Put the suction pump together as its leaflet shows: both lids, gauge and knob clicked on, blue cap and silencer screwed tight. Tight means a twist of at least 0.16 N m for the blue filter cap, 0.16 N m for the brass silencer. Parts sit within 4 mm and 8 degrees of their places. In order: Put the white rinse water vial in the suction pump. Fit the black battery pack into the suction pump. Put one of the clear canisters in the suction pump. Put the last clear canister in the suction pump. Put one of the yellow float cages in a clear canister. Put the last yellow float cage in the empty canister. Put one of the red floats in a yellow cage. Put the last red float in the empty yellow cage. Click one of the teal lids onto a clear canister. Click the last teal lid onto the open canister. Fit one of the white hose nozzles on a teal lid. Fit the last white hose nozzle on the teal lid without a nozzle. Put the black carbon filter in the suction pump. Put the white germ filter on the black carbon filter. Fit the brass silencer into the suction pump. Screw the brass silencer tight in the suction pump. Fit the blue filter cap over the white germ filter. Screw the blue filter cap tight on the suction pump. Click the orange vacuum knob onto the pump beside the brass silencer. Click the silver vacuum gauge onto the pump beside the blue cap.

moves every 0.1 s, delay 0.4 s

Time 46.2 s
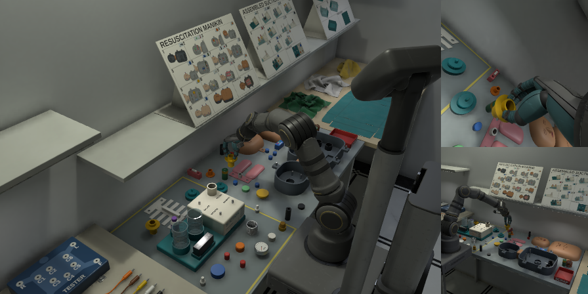C533 R506715567499600502425498566019t513522604i521554605m506554605e553636485

R474478433499490500500
R472480433499491500500
R471483433499490500500
R470485433499490500500
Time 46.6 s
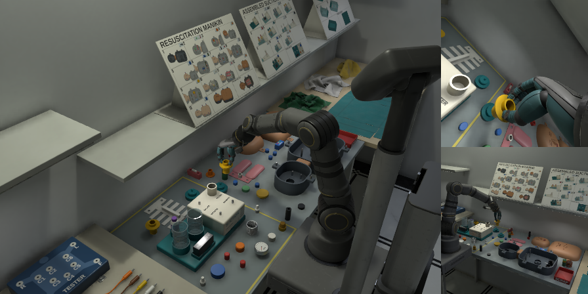C533 R500708545499600501418499557019t513522604i521554605m506554605e565630474

R469488433499489500500
R468492433499488500500
R467497433499487500500
R468503436500486500500
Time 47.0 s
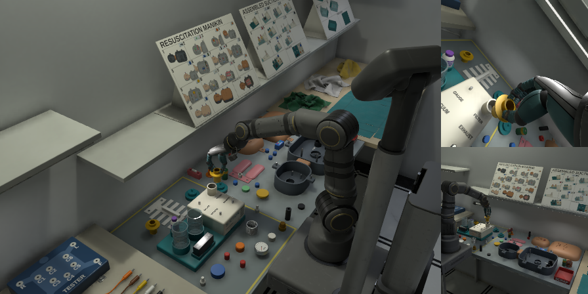C533 R491702524499600501412499548019t513522604i521554605m506554605e575628470

R473511445500487500500
R479518458500489500500
R487525475
R493529488
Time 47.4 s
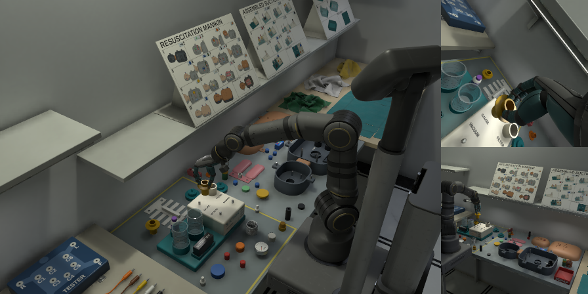C533 R480700503500600500407499536019t513522604i521554605m506554605e575628469

R498529496
R500525500
R500516501
hold
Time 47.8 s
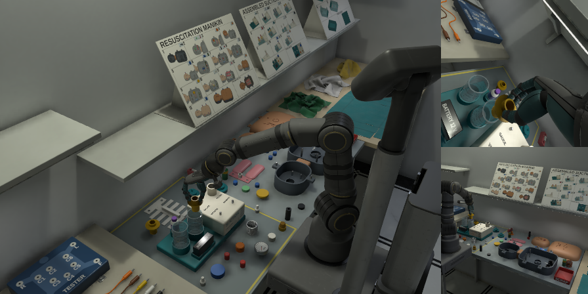C533 R475707492500600501404500527019t513522604i521554605m506554605e570628467

R500503501
hold
hold
hold
